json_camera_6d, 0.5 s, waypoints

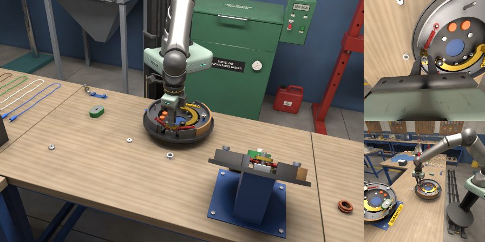R -36 1 1081, -6 83 56, 32 -51 80, 16. Base. Camera 1507, 7 -83 -56
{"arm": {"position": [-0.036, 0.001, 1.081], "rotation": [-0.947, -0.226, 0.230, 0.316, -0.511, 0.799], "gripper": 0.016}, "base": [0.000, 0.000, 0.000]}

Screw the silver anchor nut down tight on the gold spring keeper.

{"arm": {"position": [-0.037, 0.002, 1.082], "rotation": [-0.887, -0.306, 0.347, 0.458, -0.472, 0.753], "gripper": 0.000}, "base": [0.000, 0.000, 0.000]}
